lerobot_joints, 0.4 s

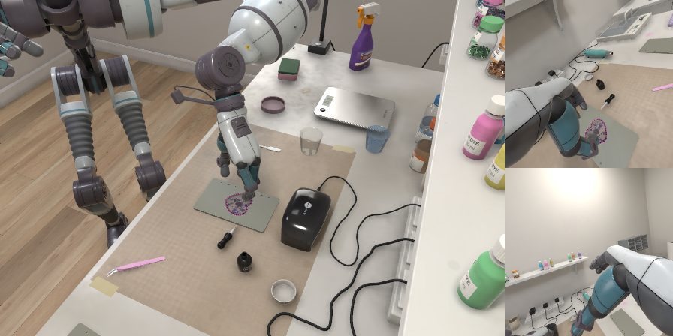R joints 98 35 -22 139 -127 85 -96, 614 -26 440, 29 76 -58, 92 -6 38, 119, tips 21 -14 152, 30 130 154, 6 130 155. L joints -24 111 53 133 55 -66 88, 642 278 79, 0 -10 -100, -97 -24 3, 41, tips 22 -16 146, 22 -100 147, 9 -54 93. Torso joints 276. Camera 1212 105 700, -67 25 -69, 35 94 0
{"right_j1.pos": 97.6, "right_j2.pos": 34.8, "right_j3.pos": -21.8, "right_j4.pos": 138.5, "right_j5.pos": -127.2, "right_j6.pos": 85.1, "right_j7.pos": -96.5, "right_grip.pos": 100, "right_thumb_x.pos": 21.3, "right_thumb_y.pos": -13.6, "right_thumb_z.pos": 151.9, "right_index_x.pos": 29.9, "right_index_y.pos": 129.6, "right_index_z.pos": 153.6, "right_middle_x.pos": 5.7, "right_middle_y.pos": 130.3, "right_middle_z.pos": 154.5, "left_j1.pos": -24.3, "left_j2.pos": 110.8, "left_j3.pos": 53.5, "left_j4.pos": 133.0, "left_j5.pos": 55.2, "left_j6.pos": -65.9, "left_j7.pos": 88.3, "left_grip.pos": 34, "left_thumb_x.pos": 22.0, "left_thumb_y.pos": -16.0, "left_thumb_z.pos": 145.7, "left_index_x.pos": 21.8, "left_index_y.pos": -99.9, "left_index_z.pos": 147.0, "left_middle_x.pos": 8.7, "left_middle_y.pos": -54.5, "left_middle_z.pos": 92.9, "t1.pos": 276.3}

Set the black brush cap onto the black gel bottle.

{"right_j1.pos": 97.6, "right_j2.pos": 34.8, "right_j3.pos": -21.9, "right_j4.pos": 138.5, "right_j5.pos": -127.2, "right_j6.pos": 85.2, "right_j7.pos": -96.5, "right_grip.pos": 100, "right_thumb_x.pos": 21.2, "right_thumb_y.pos": -13.5, "right_thumb_z.pos": 151.9, "right_index_x.pos": 28.5, "right_index_y.pos": 129.6, "right_index_z.pos": 153.6, "right_middle_x.pos": 5.7, "right_middle_y.pos": 120.8, "right_middle_z.pos": 154.5, "left_j1.pos": -24.1, "left_j2.pos": 110.9, "left_j3.pos": 53.6, "left_j4.pos": 132.9, "left_j5.pos": 55.6, "left_j6.pos": -66.1, "left_j7.pos": 88.0, "left_grip.pos": 35, "left_thumb_x.pos": 21.1, "left_thumb_y.pos": -16.7, "left_thumb_z.pos": 145.4, "left_index_x.pos": 21.3, "left_index_y.pos": -100.5, "left_index_z.pos": 147.7, "left_middle_x.pos": 8.7, "left_middle_y.pos": -54.4, "left_middle_z.pos": 92.4, "t1.pos": 276.3}
